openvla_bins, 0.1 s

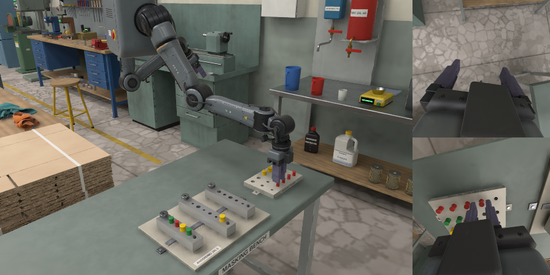R 273 151 1296, 2 92 39, -71 29 -65, 22. L -37 -375 2013, 52 65 55, 44 35 -83, 94. Base. Camera 1526, -2 -92 -39

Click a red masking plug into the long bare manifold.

128 129 128 128 128 128 59 128 128 128 128 128 128 255 128 128 128
